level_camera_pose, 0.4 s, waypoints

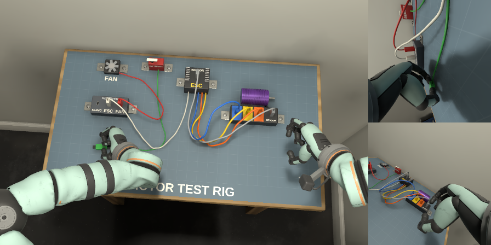R 215 821 219, -40 92 5, -1 -6 100, 16, tips 14 19 91, 14 59 92, 5 36 62. L -215 973 257, -71 71 -5, 6 0 -100, 4, tips 15 -26 90, 17 -48 92, 6 -36 56. Base. Camera 979, -1 95 31, 100 1 0
R554705305460592505499494600016t500500500i500500500m500500500 L446743314429571495506500400004t500500500i500500500m500500500 B500500500

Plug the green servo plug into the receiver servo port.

R554705305460592505499494600017 L446735316445584497505499400000t501496499i500505497m500499497
